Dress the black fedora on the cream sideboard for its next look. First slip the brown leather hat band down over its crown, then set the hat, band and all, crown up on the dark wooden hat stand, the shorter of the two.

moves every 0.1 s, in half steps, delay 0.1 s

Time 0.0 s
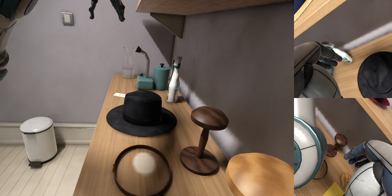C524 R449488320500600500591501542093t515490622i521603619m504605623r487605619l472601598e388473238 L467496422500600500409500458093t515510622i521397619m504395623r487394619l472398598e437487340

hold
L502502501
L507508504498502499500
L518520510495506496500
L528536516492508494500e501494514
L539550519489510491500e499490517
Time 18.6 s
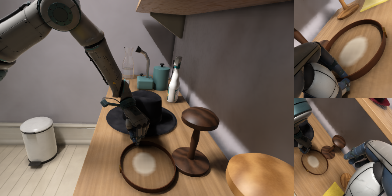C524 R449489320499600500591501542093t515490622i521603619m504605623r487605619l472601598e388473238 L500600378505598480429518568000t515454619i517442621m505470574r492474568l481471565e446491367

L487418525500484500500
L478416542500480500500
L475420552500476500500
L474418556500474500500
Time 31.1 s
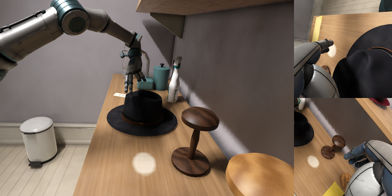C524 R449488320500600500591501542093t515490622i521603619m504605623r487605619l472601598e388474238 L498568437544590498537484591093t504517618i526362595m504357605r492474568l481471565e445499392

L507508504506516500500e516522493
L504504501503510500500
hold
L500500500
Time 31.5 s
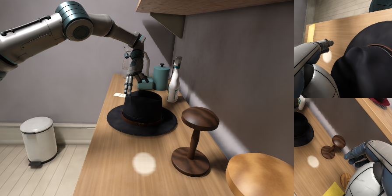C524 R449488320500600500591501542093t515490622i521603619m504605623r487605619l472601598e388473238 L499569437544590497544481588093t504517618i526362595m504357605r492474568l481471565e447502391

hold
L500502500
L500516500500498500500e509512492
L502532501e517526489
L502536501
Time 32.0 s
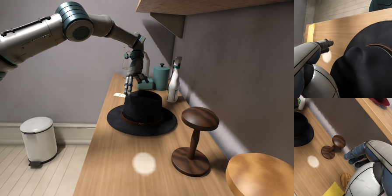C524 R448488320500600500591500542093t515490622i521603619m504605623r487605619l472601598e388473238 L499571437544590497544481588093t504517618i526362595m504357605r492474568l481471565e449504390

L500536503
L499536502
L498536499
L498534499
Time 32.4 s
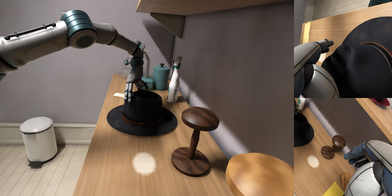C524 R449488320500600500591501542093t515490622i521603619m504605623r487605619l472601598e388473238 L499578438544590497544481588093t504517618i526362595m504357605r492474568l481471565e450507390

L500530500
L502516501
Li500500499m500500499
Li501499498
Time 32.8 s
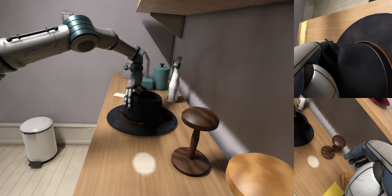C524 R448488320500600500591500542093t515490622i521603619m504605623r487605619l472601598e388473238 L499584437544590497543482588093t504517618i526361594m504357605r492474568l481471565e451510391

Lm500501500
Li501500500
L498500499i500501502
Lt501496502i500500501m500511509
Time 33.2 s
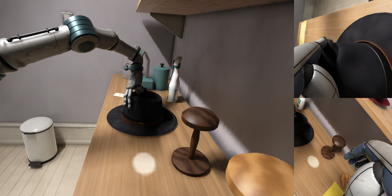C524 R449488320499600500591501542093t515490622i521603619m504605623r487605619l472601598e388473238 L499584438544590497543481588093t504517618i527360592m504358605r492474568l481471565e451510391

Lt501492503
Lt502488503i500499499m499512508
Lt504487502i498508509m499512507
Lt506485502
